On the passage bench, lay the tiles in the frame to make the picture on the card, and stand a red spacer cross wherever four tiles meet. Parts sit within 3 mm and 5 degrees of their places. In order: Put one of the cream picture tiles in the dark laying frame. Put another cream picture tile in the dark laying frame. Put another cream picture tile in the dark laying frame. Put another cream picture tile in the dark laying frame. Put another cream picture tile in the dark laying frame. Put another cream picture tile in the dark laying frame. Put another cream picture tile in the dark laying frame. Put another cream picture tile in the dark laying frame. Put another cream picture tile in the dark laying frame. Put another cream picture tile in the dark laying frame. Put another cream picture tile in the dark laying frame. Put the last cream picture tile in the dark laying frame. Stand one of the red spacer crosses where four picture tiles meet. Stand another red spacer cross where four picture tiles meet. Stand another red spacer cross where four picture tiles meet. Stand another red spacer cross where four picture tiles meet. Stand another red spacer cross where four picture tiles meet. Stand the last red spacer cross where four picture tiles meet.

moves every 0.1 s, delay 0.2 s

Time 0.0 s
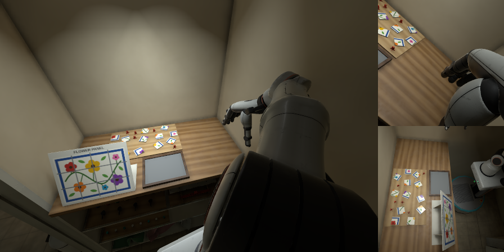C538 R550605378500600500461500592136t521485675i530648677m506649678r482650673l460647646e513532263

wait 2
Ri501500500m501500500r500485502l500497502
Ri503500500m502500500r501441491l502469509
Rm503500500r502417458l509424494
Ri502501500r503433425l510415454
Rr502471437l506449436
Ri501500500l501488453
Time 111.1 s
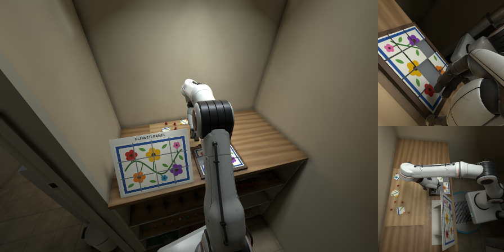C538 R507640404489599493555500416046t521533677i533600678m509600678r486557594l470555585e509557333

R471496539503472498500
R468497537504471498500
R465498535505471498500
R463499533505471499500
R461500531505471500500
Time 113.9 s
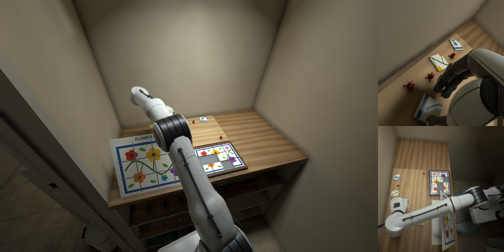C538 R456649444500600500588500547046t521533677i533600678m509600678r486557594l470555585e483570336

R501506499
R501503499
hold
hold
Rt500504500i500496500m500497500
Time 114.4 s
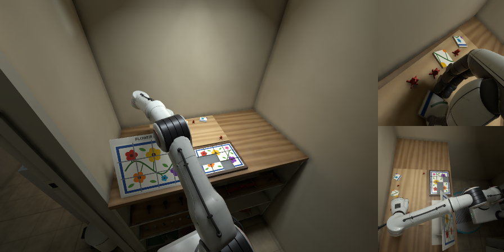C538 R456654443500600500588500547046t521533677i533600678m509600678r486557594l470555585e482571336

Rt500509500i500491500m500492500
Rt500513500i500488500m500488500
Rt500503499i500498499m500499500
Rt501504498i500500499m499499498r500500498l501500498
Rt501508497i500499498m499497497r500500496l501501496
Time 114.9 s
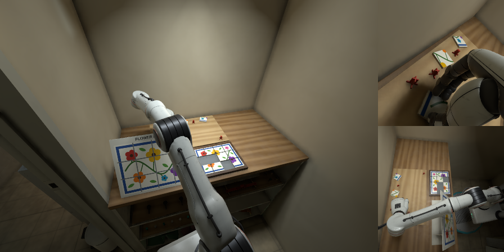C538 R456653444500600500588500547033t521539677i534591678m509595679r486557594l470555585e482571336

Rr500500496
R501494499t501508498m500496499r500500496l501501496
R501490499r500500496l501501497
R501491500r500500496l501501497
Rr500501496l500501497
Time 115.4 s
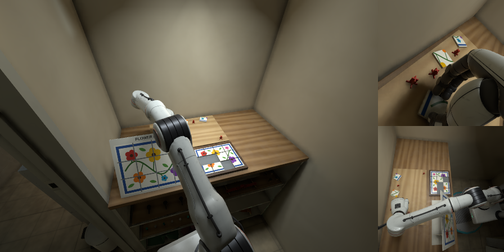C538 R456652443500600500588500547033t521539676i534593677m509596678r486557588l470557579e483570335

hold
Rr499501496l500501497
R501496499500499500500
R504487499500496500500r499501497l500501497
R508476500500492500500
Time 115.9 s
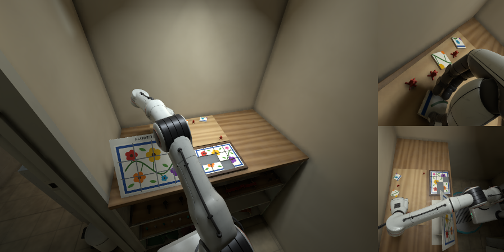C538 R456651443500600500588500548033t521540676i534593677m509596678r486558582l470558574e483570335

R520466500500489500500r500502498
R533462499500486500500
R546463496500484501500
R555469491500482501500
R557477485501482500500
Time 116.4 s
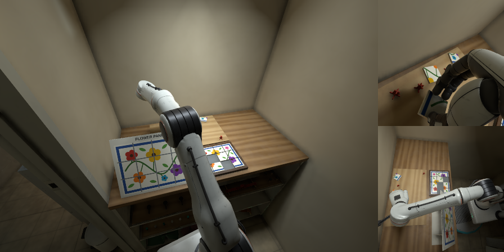C538 R470634443500600499575500567033t521540676i534593677m509596678r486560580l469559572e494554325

R556482479501482500500
R555486471500482500500
R552490465500482500500
R546495458500482500500
R540499452500482500500
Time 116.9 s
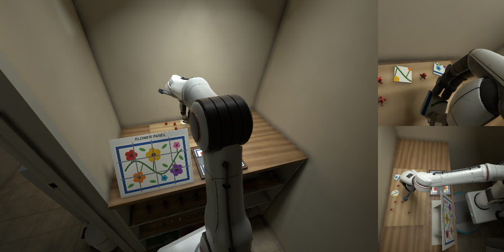C538 R500626431500600500546500589033t521540676i534593677m509596678r486560580l469559572e513537301

R531503447500483500500
R525507444500483499500
R517512443500483499500
R510515445499483500500
R504519449498483500500
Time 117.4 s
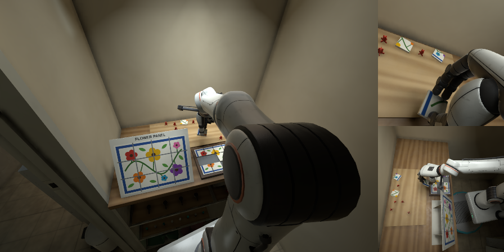C538 R516629402500600502513498599033t521540676i534593677m509596678r486560580l469559572e520532270

R500524453498484500500
R497528461498485501500
R496530471498486501500
R497527483498489501500
R498521492498491501500
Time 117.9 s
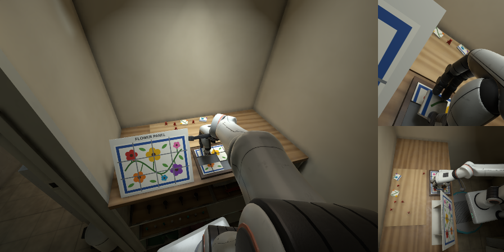C538 R516642379501600502483498599033t521540676i534593677m509596678r486560580l469559572e518534253

R498513497499494501500
hold
R500500500499500500500
R500499500
R500500500
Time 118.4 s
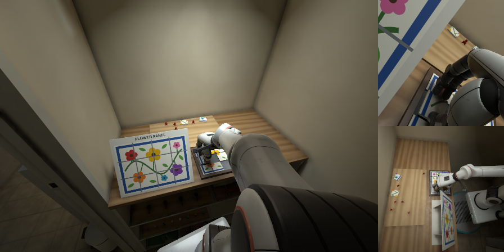C538 R516648377500600500475500597033t521540676i534593677m509596678r486560580l469559572e518533257

hold
R500500500
R499501500500501500500
R499504500
R499506500
R500505500
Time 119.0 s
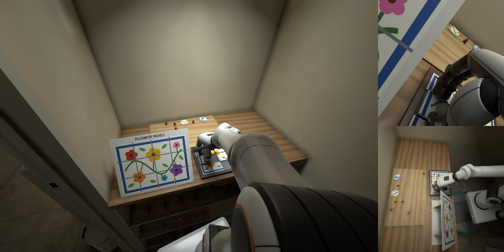C538 R515649377500600500476500597033t521540676i534593677m509596678r486560580l469559572e518533257

R501503500
R500501500
R498500499
hold
hold
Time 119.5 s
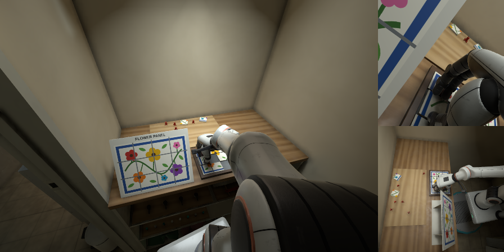C538 R515651377500600500476500597033t521540676i534593677m509596678r486560580l469559572e518533258

R499499500
hold
hold
hold
hold
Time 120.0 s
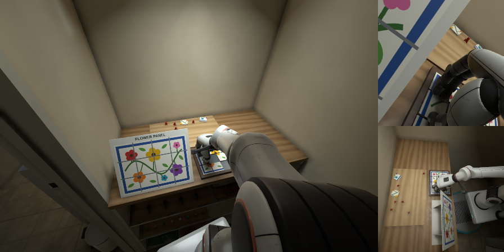C538 R515651377500600500476500597033t521540676i534593677m509596678r486560580l469559572e518533258

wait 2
R499500500
hold
R499500500
hold
R499500500
hold
R499500500r499501500
Rt501504499i499500500m500498499r500500502l501499502
Rt501498500i500504501m500502500r500498509l501499505
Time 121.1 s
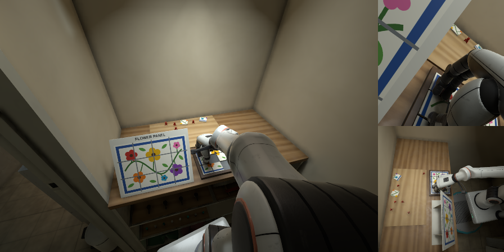C538 R514651377500600500476500597033t520539676i534593677m509596678r486560580l469559572e518533258

Rt501494501i500507501m500504500r500498507l502496508
Rt501493501m500504500r500498510l501498509
Rr500499507l500499506
Rt500498500i500501500r500499504l500500503
Rr500500502l500500502
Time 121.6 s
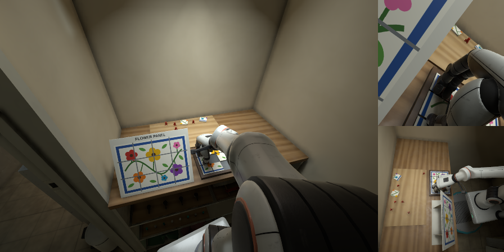C538 R514651377500600500476500597044t521534677i534599678m509600678r486557591l470556582e518533258

hold
hold
R500494500
R500487501t500499500i500501500m500501500
R498482507501496500500
R495480516501491499500i500501500
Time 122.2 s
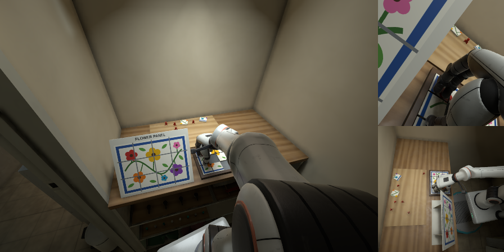C538 R514648377500600500476500597046t521533677i534600678m509601678r486557594l470556585e518533257

R490481531501486497500
R485484545502482496500
R482489554504479495500
R481492557506478495500
R481495558507477495500
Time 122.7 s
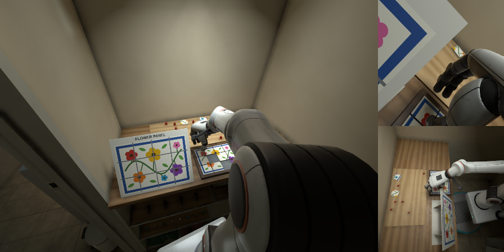C538 R508639396507600504449500586048t521532677i534601678m509601678r486557594l470556585e520532274

R481497558508477496500
R481498559510477497500
R481500559511477497500
R481502559512476497500
R482504558511477499500
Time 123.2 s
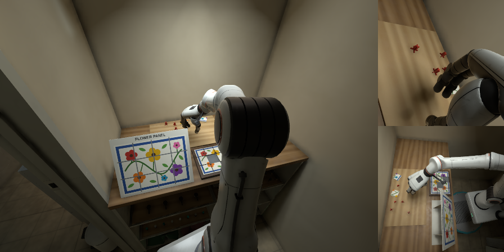C538 R497638430511597522416497555048t521532677i534601678m509601678r486557594l470556585e520538305

R484505556510478500500
R486507552510478501500
R488510544509480501500
R491513536507484502500
R494514524506487502500
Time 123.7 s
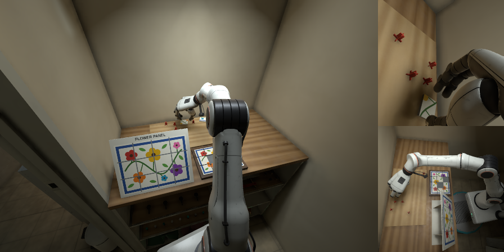C538 R488642459500592539401494514048t521532677i534601678m509601678r486557594l470556585e521557334

R498513512504491501500
R500507504503495501500
R500502501
hold
hold
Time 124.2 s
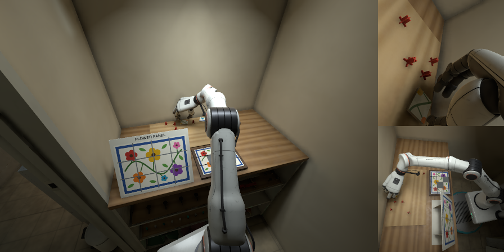C538 R486647467492590544400492499048t521532677i534601678m509601678r486557594l470556585e522567343

hold
hold
hold
R501498499
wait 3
R499505498
R497511498
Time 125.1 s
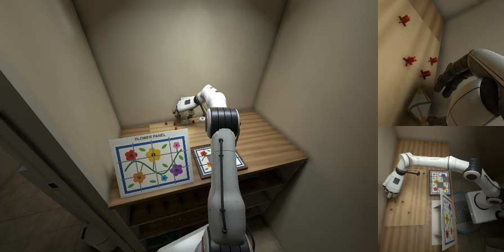C538 R486647467492590544400492499048t521532677i534601678m509601678r486557594l470556585e522567343

R498512499
R499509499
R500505499
R500503499
hold
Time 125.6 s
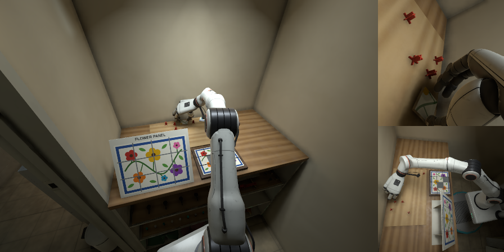C538 R485652467492590544400492499048t521532677i534601678m509601678r486557594l470556585e522568344

R500500499
Rt500503500i500497500m500497500
Rt500509500i500491500m500492500
Rt500512500i500488500m500488500
Rt500501500i500499500m500499500
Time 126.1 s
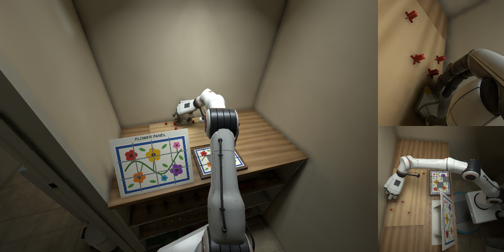C538 R485653467492590544400492499044t521534677i534599678m509600678r486557594l470556585e522568344

Rt500503499i500500499m500501499r500500497l500500498
Rt501506498i500497499m500498499r500500496l501500496
Rt501507499r500500496
Rr500500496l501501496
Rt500505499r500500496l500501496
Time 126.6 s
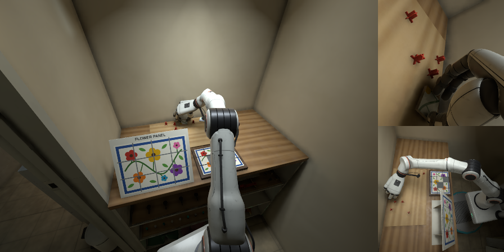C538 R485653467492590544400492499030t521541676i534592678m509592677r486557591l470556582e522568344

Rt500503499m500501500r500501496
hold
Ri499497500r499502499
hold
Rt501504499m500499500
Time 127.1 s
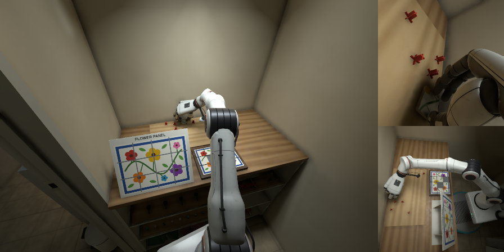C538 R485653467492590544400491499029t521541676i534592678m509591677r486558586l470557578e522568344

R501499496500502500500t501505499i500497499r500501499l500501499
R503499492500504500500r500501498
R505498486500508500500l500501498
R507498483500511500500r500500498
R507499481500512500500
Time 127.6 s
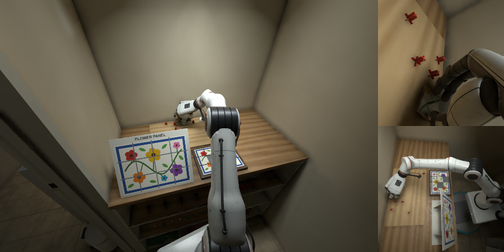C538 R486653464495590544401491506028t521542676i534592678m509590677r486559584l469558576e522563340

R507499481500511499500
R506499484500509499500
R504499490500506500500
R502499495t501501500i500499500m500502501r500500502l501499502
Rt501495501i500505500m500507501r500499503l501498504
